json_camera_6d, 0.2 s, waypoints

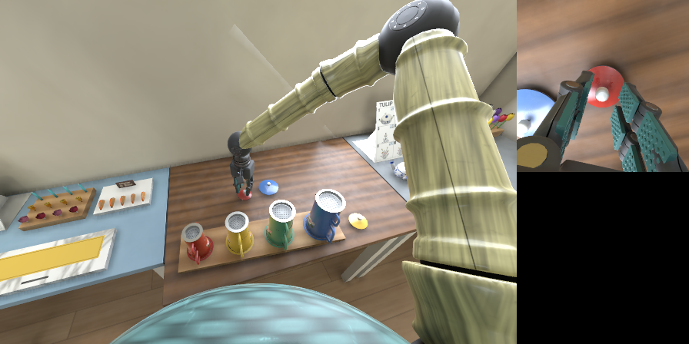R -60 66 823, 0 70 71, -95 -23 23, 32. Base. Camera 1488, 0 -70 -71
{"arm": {"position": [-0.060, 0.066, 0.823], "rotation": [-0.322, 0.677, -0.662, -0.947, -0.227, 0.228], "gripper": 0.032}, "base": [0.000, 0.000, 0.000]}

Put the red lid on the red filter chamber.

{"arm": {"position": [-0.060, 0.074, 0.831], "rotation": [-0.321, 0.678, -0.662, -0.947, -0.227, 0.227], "gripper": 0.032}, "base": [0.000, 0.000, 0.000]}
